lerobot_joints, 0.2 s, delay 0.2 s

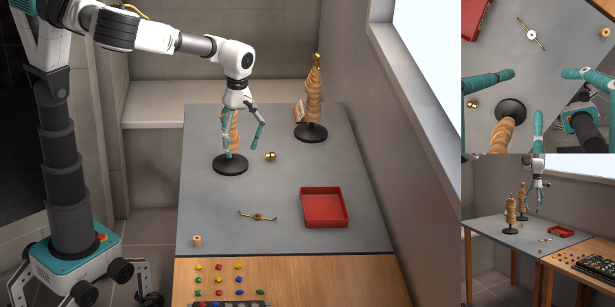R joints 58 121 -82 121 94 -64 -136, 202 -652 221, 0 1 -100, -71 70 0, 81, tips 0 -47 200, 40 23 199, -40 24 200. Torso joints 482. Base. Camera -1047 -1783 1285, 62 57 -54, 68 -73 0
{"j1.pos": 57.9, "j2.pos": 120.9, "j3.pos": -82.0, "j4.pos": 120.7, "j5.pos": 94.1, "j6.pos": -64.4, "j7.pos": -135.6, "grip.pos": 46, "thumb_x.pos": 0.0, "thumb_y.pos": -47.0, "thumb_z.pos": 199.9, "index_x.pos": 40.3, "index_y.pos": 23.0, "index_z.pos": 199.5, "middle_x.pos": -40.3, "middle_y.pos": 23.6, "middle_z.pos": 199.5, "t1.pos": 482.5, "forward.pos": 0.0, "left.pos": 0.0, "turn_left.pos": 0.0}

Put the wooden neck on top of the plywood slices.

{"j1.pos": 57.7, "j2.pos": 127.9, "j3.pos": -98.0, "j4.pos": 121.0, "j5.pos": 90.4, "j6.pos": -50.9, "j7.pos": -144.1, "grip.pos": 46, "thumb_x.pos": 0.0, "thumb_y.pos": -47.5, "thumb_z.pos": 199.8, "index_x.pos": 41.1, "index_y.pos": 23.5, "index_z.pos": 199.5, "middle_x.pos": -40.0, "middle_y.pos": 23.5, "middle_z.pos": 199.5, "t1.pos": 482.8, "forward.pos": 0.1, "left.pos": 0.1, "turn_left.pos": 0.0}
